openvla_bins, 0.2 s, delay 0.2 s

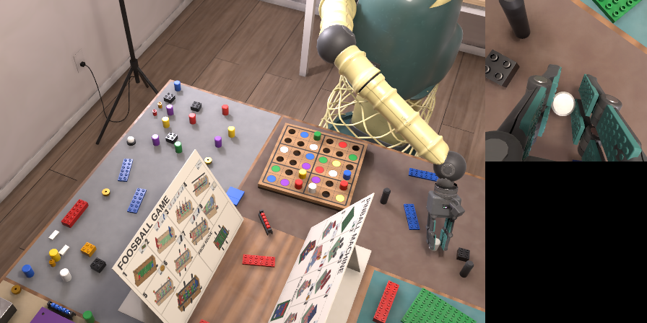R 572 233 1547, -4 95 30, -100 -6 7, 24. Base. Camera 1373, -1 -65 -76

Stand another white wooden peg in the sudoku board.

128 115 115 128 128 128 36 128 128 128
